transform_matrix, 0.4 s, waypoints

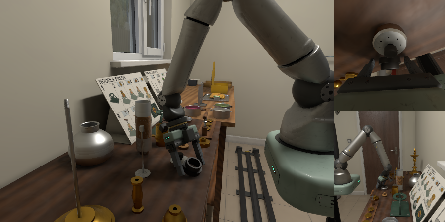R 366 97 22, -41 25 -88, -52 -85 0, 84. Base. Camera 272 661 350, 29 -92 -26, -95 -30 1
matrix: 0.752 -0.520 -0.405 0.366 -0.458 -0.854 0.246 0.097 -0.474 0.001 -0.881 0.022; gripper: 0.084
base: 0.000 0.000 0.000

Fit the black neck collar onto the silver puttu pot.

matrix: 0.753 -0.519 -0.405 0.366 -0.457 -0.855 0.246 0.097 -0.473 0.000 -0.881 0.022; gripper: 0.048
